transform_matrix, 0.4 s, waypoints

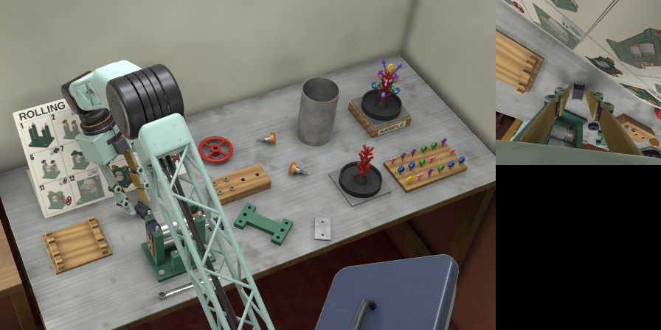R 18 -770 42, -18 38 -91, -90 -43 0, 46. Base. Camera 411 469 1611, -34 -58 -74, -88 47 4
matrix: 0.391 -0.903 -0.179 0.018 -0.818 -0.430 0.382 -0.770 -0.422 -0.003 -0.907 0.042; gripper: 0.046
base: 0.000 0.000 0.000

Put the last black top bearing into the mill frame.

matrix: 0.391 -0.903 -0.179 0.018 -0.818 -0.430 0.382 -0.770 -0.421 -0.003 -0.907 0.042; gripper: 0.000
